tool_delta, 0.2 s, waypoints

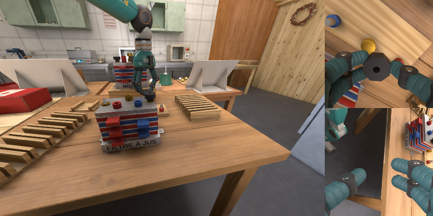R 285 -27 -29, -69 68 25, -28 -57 77, 30, tips 0 -24 145, 12 23 147, -12 23 146. L -64 137 436, 1 100 1, 71 -1 70, 23, tips 0 20 144, 12 -20 146, -12 -20 146. Base. Head 28 27. Camera 254, 0 45 89, 100 0 0

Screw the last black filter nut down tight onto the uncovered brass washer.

R500500500500500500501t500500500i500500500m500500500 L495474483501500458485t500474488i500523491m500523491 E499499
